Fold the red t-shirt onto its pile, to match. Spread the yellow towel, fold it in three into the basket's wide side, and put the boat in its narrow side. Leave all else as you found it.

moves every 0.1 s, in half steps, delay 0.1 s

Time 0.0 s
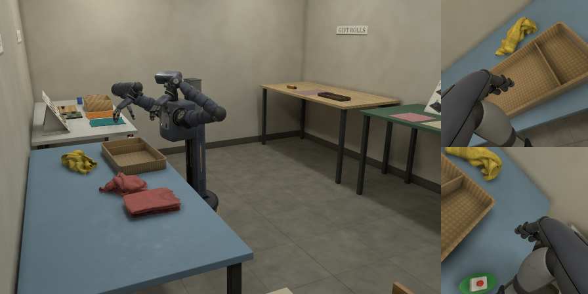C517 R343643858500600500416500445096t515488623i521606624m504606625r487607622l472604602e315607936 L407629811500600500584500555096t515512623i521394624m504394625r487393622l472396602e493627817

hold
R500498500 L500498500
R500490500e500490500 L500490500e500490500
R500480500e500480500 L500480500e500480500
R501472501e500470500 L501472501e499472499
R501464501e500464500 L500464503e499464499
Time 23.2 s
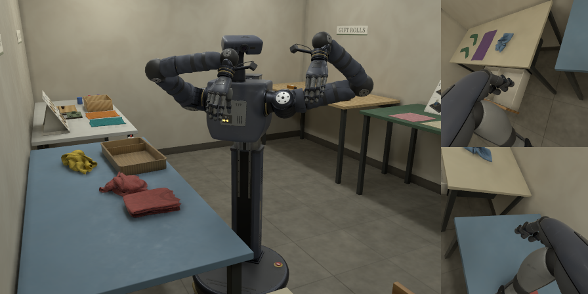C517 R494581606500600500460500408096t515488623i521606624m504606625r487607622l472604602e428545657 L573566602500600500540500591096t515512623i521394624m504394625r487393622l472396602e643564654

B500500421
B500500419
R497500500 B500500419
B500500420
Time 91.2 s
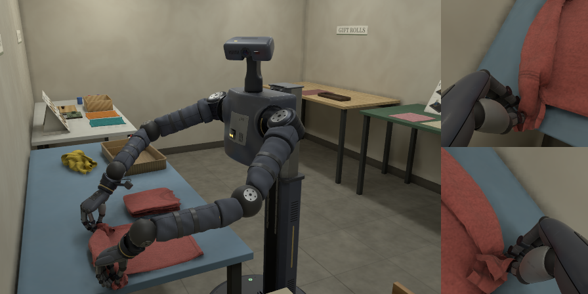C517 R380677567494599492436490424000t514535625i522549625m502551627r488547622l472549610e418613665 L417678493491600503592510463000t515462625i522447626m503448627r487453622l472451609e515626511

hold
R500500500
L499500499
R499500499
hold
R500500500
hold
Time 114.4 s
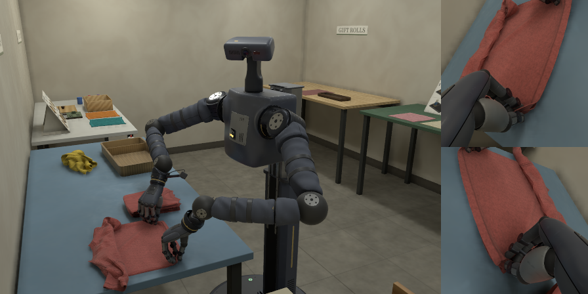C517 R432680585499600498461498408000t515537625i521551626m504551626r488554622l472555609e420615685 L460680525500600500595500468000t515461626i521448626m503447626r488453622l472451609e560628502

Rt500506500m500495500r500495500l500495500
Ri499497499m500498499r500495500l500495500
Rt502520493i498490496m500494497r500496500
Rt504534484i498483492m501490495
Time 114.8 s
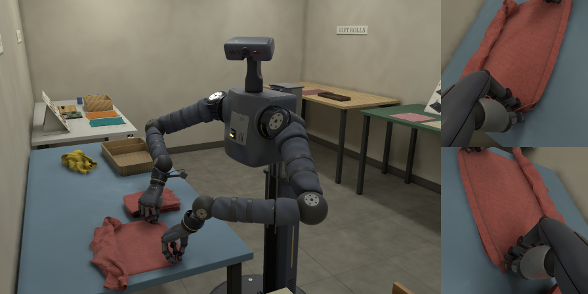C517 R432680585499600498461498408000t514539626i521547625m504550626r488548622l472549609e420615685 L460680525500600500595500468000t515461626i521448626m503447626r488453622l472451609e560628502

Rt506541476i497479489m501487493
hold
Rt506540477
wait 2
R504502504 L503496500
R505496506 L504490502
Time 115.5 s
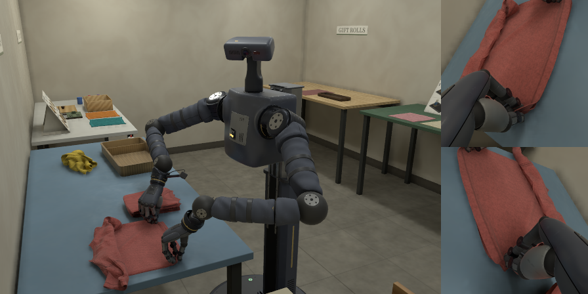C517 R432680586499600499461498408000t515541625i522546624m505551626r488547622l472549609e420615685 L460680525500600500595500468000t515461626i521448626m503447626r488453622l472451609e560627502

R507490505 L504484502
R507484505 L507482502
R507482507 L508482503
R505484506 L507486505
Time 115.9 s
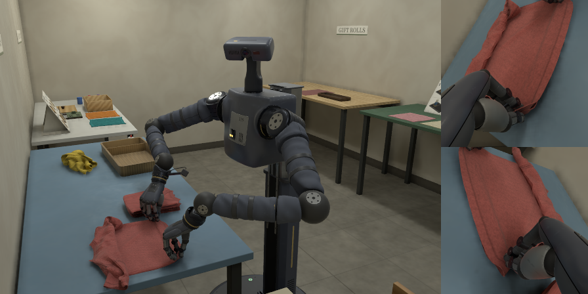C517 R434677587499600499461499408000t514542625i522546624m506551626r488547622l472549609e420614686 L461676525500600500595500468000t515461626i521448626m503447626r488453622l472451609e562626501

R503490503 L504492502
hold
hold
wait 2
R515502505501498499500 L514500506
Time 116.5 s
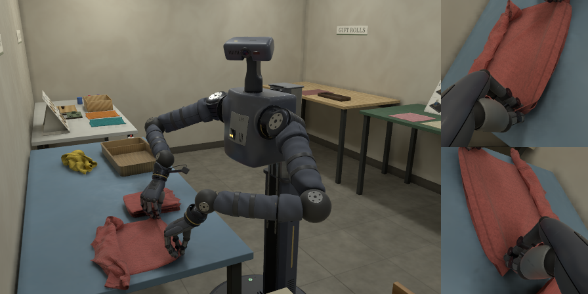C517 R434676587499600499461499408000t514542625i522546624m506551626r488547622l472549609e420613687 L462675526500600500595500468000t515461626i521448626m503447626r488453622l472451609e562625500

R529502511504498499500 L528500513
R536500516504498499500 L535502514
R536500516504498499500 L538502515
R533502516504498499500 L536502516
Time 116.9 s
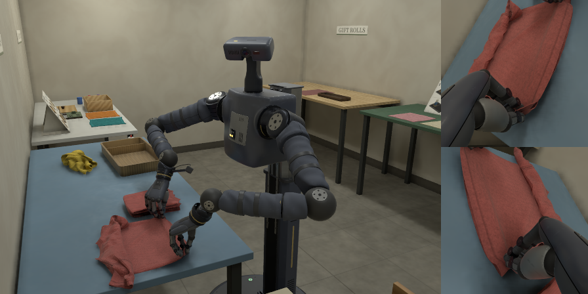C517 R440676590500600501462501407000t514542625i522546624m506551626r488547622l472549609e420614687 L468676528500600500595500468000t515461626i521448626m503447626r488453622l472451609e568622500

R533502513506498497500 L535502514
R533500513506498497500 L533500513
R532500514506498497500 L535500514
R535502514504498499500 L533502516
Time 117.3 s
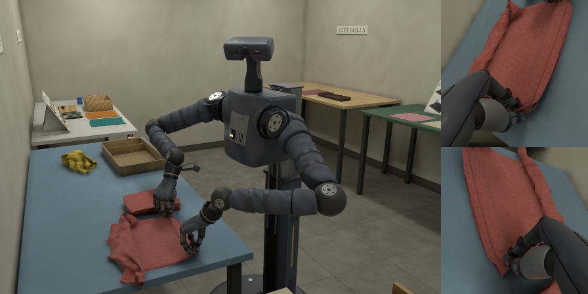C517 R447676593502600505464505407000t514542624i522546624m506551626r488547622l472549609e421615686 L475676531500600500595500468000t515461626i521448626m503447626r488453622l472451609e575618500

R535502514504498499500 L533502516
R533502516506498497500 L535502514
R533500513506498497500 L535502514
R533500513504498499500 L535502514
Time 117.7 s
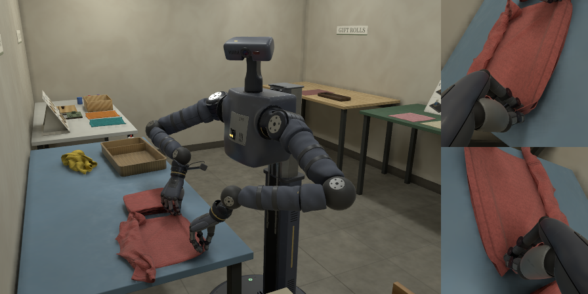C517 R455677596503600509465509407000t514542624i522546624m506551626r488547622l472549609e421617685 L483676535500600499595500468000t515461626i521448626m503447626r488453622l472451609e580613500

R531502513504498499500 L532502514
R519502509 L519500509
L508500503501500499500
L500500500
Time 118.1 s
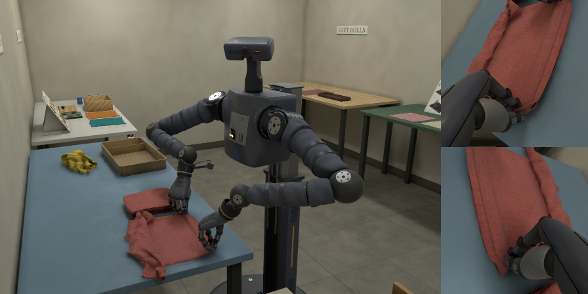C517 R460677598504599511466512407000t514542624i522546624m506551626r488547622l472549609e421619684 L489676537500600500595500468000t515461626i521448626m503447626r488453622l472451609e583610500

hold
hold
hold
R483470494496502501500 L485470492500500503500
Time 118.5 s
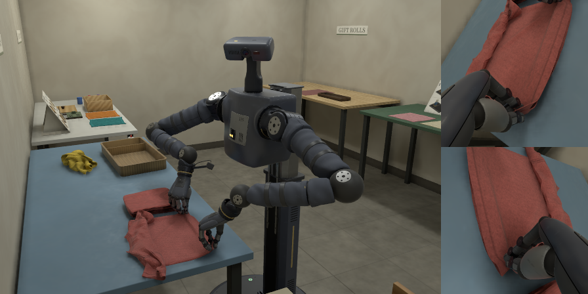C517 R460677598504599511466512407000t514542624i522546624m506551626r488547622l472549609e421619684 L488677537500600500595500468000t515461626i521448626m503447626r488453622l472451609e583610500

R467440487491504502500 L467442484501500504500
R461428487490504504500 L461432481503500506500
R462430485490502504500 L461430481501500507500
R462430485490502504500e488454514 L463430483501500507500
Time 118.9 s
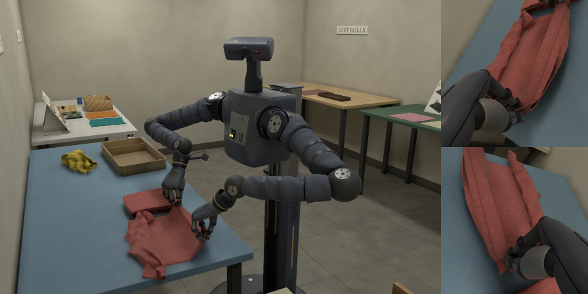C517 R452663595501600504464504407000t514542624i522546624m506551626r488547622l472549609e419611686 L481663533496600501595505468000t515461626i521448626m503447626r488453622l472451609e580608498

R462430485490504504500e489454512 L463432483503500506500
R460430485490504504500 L461432481503500506500
R458432484490504504500 L461432481503500506500
R450432481488506505500 L453430478503498506500
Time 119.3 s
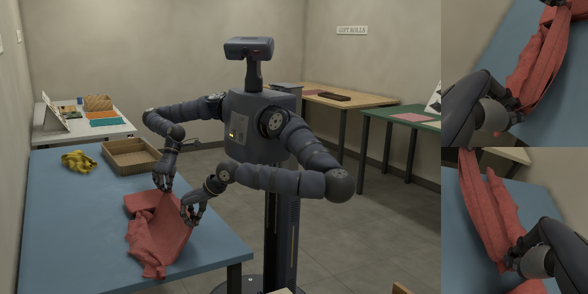C517 R443647591499600496461496408000t514542624i522546624m506551626r488547622l472549609e417601689 L472647529491600503594510468000t515461626i521448626m503447626r488453622l472451609e575609496

R443430476488508505500 L443430473501498507500
R439428474490508507500 L439428472502498509500
R439428474488508508500t506538478 L439428472502498509500
R439430474487510506500 L439428472502498509500
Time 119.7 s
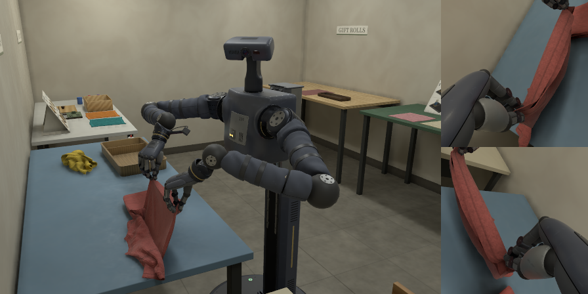C517 R430632586493599488456486411000t514542624i522546624m506551626r488547622l472549609e416594690 L459632523485599505594515470000t515461626i521448626m503447626r488453622l472451609e562612495

R439430474487510506500 L440428473501498507500
R439428474488508508500 L440428473501498507500
R439428474490508507500 L439430472502498509500
R439430474488508505500 L439430472502496509500
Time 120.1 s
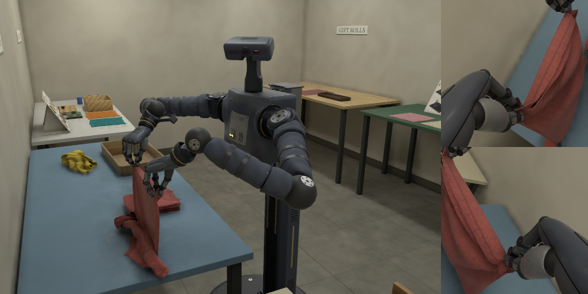C517 R416616580488597480451477416000t514542624i522546624m506551626r488547622l472549609e415589688 L445616517480598506593521471000t515461626i521448626m503447626r488453622l472451609e546611494

R439430474487510506500 L439428472502496509500
R440430476488510508500 L440428473501498507500
R439428474488508508500 L440430473500498508500
R436436471490504507500 L436436471500498508500
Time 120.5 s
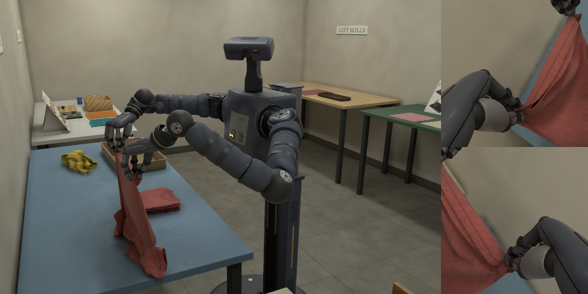C517 R403600574482594472447467422000t514542624i522546624m506551626r488547622l472549609e415584684 L431600511474596507593527473000t515461626i521448626m503447626r488453622l472451609e530605495

R433442471491502505500 L432444470501498507500
R431446471493502504500 L431446468501496507500
R429448470494500505500 L431446468501496507500
R432448470494500505500 L431446468501496507500
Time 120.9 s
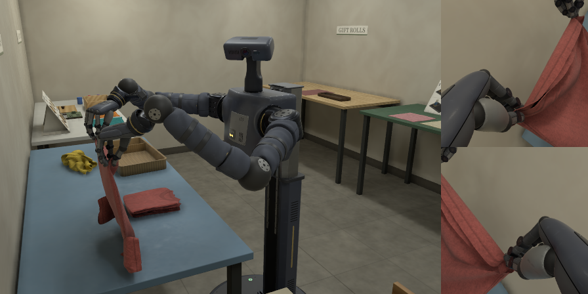C517 R387588567478592468448461424000t514542624i522546624m506551626r488547622l472549609e414580677 L416588504470595508592531475000t515461626i521448626m503447626r488453622l472451609e515597500

R432444470493500507500 L432446470501496507500
R431444471491500505500 L434444468501496507500
R433448471491500505500 L434446468501498507500
R447460478 L446458476500498506500
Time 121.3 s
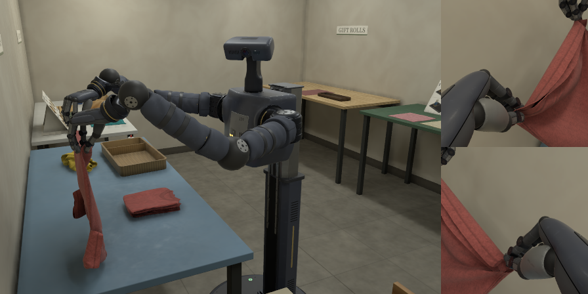C517 R372576560475590463449455426000t514542624i522546624m506551626r488547622l472549609e414576668 L401576498465593509591536477000t515461626i521448626m503447626r488453622l472451609e501582508

R462470485496502504500 L461470481498498504500
R469472487 L468474483498498504500
R472474487497500503500 L470472484500498506500
R479482489497500503500 L478482490
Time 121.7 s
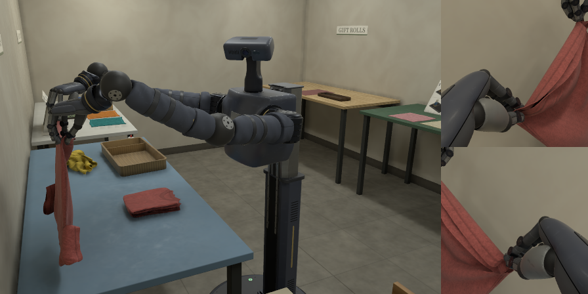C517 R364570557474588461450453427000t514542624i522546624m506551626r488547622l472549609e415573661 L393569494462592509590539478000t514461626i521448626m503447626r488453622l472451609e493568518

R489492497
hold
L503500497500498500500
hold
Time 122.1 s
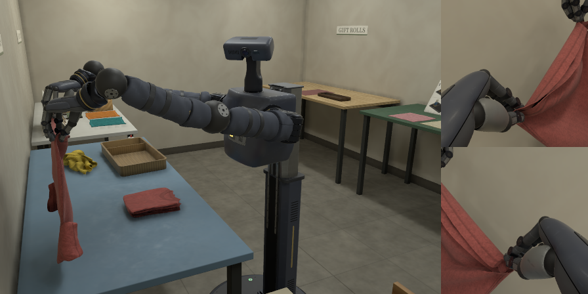C517 R363569556473588460450452428000t514542624i522546624m506551626r488547622l472549609e415572660 L392569494462592509590539479000t514461626i521448626m503447626r488453622l472451609e492565520

hold
hold
hold
L500498500
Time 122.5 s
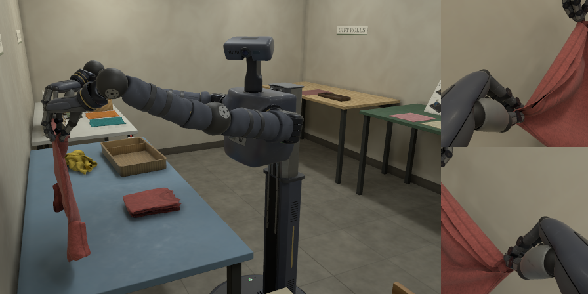C517 R363569556473588460450452428000t514542624i522547624m506551626r488547622l472549609e415572660 L392569494462592508590539479000t514461626i521448626m503447626r488453622l472451609e492565520

hold
R504512502 L503510500
R508532503 L506532503
R511548503 L510548502
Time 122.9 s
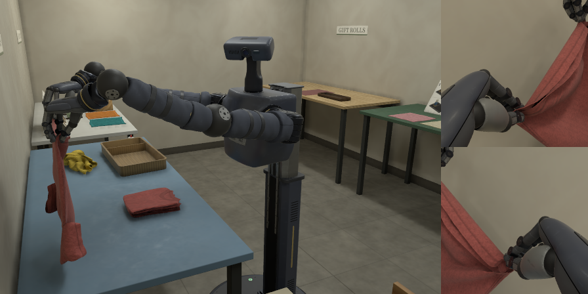C517 R364572557473588460450452428000t514542624i522547624m506551626r488547622l472549609e415574662 L392572494462592508590539479000t514461626i521448626m503447626r488453622l472451609e493571517

R513552502 L511552503
R521552508 L521552508e534568461
R537558517 L535556517
R547562522 L547562522
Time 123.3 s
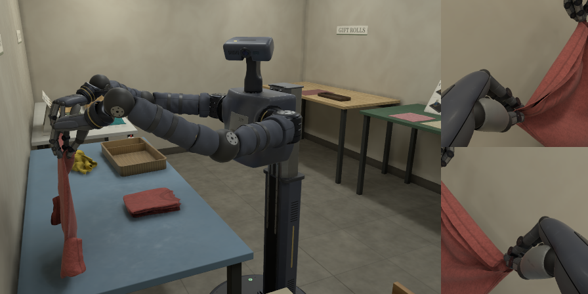C517 R368584558473588460450452428000t514543624i522547624m506551626r488547622l472549609e414581668 L397584495462592508590539479000t514461626i521448626m503447626r488453622l472451609e501587508

R550562522 L551562524
R550562522 L550564522
R550564522 L548564524
R550564522503498497500 L550562525500502497500
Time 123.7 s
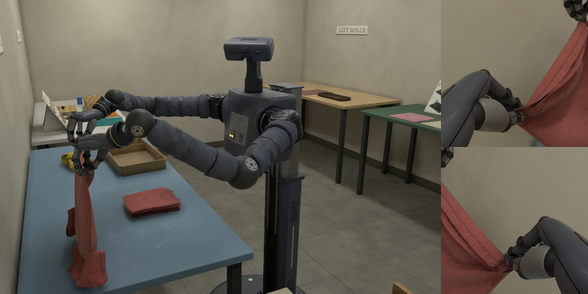C517 R379598563473588460450452428000t514543624i522547624m506551626r488547622l472549609e414589678 L408598500462592508590539479000t514461626i521448626m503447626r488453622l472451609e514603501

R554560524509494495500 L554560527499504493500
R555558525513494494500 L557558527499506490500
R555558525515494492500 L558558525498506489500e556522487
R557560524513492491500 L558558525498504489500
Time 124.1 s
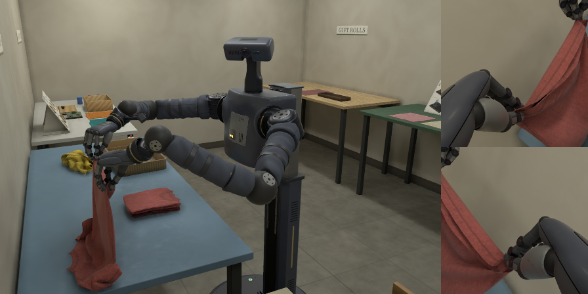C517 R391612569478592466451460423000t514543624i522547624m506551626r488547622l472549609e415593684 L420612506468594508591533476000t515461626i521448626m503447626r488453622l472451609e527611498

R558560525515492492500 L557560527498504489500
R558558525515494492500 L557560527498506489500
R557558524515494492500 L555558525498506489500
R557560524513492491500 L557558527498504489500
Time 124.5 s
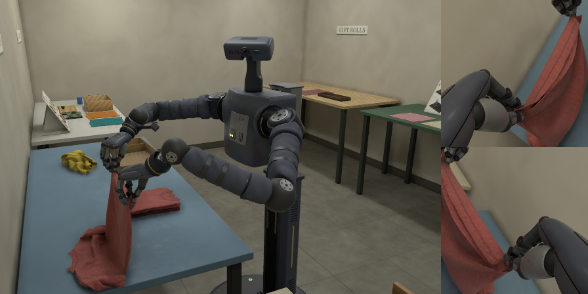C517 R405625574485596475453471416000t514543624i522547624m506551627r488547622l472549609e416596687 L433625512476597507593525472000t515461626i521448626m503447626r488453622l472451609e539616497

R557560524513492491500 L557560527498504489500
R558558525515494492500 L557560527496504490500
R558558525515494492500 L557560527496506490500
R557556524513494494500 L557556527498504489500
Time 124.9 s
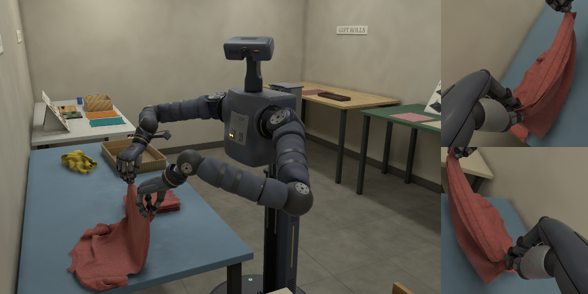C517 R418638580492598484456482412000t514543624i522547624m506551627r488547622l472549609e417600689 L446638518483599505593517469000t515461626i521448626m503447626r488453622l472451609e551618497

R558552525513494494500 L557550527499502490500
R558546525512496495500e501510501 L560546527499500493500
R560546527512496495500 L561546528497500494500
R560546524512494495500 L560546527497500494500
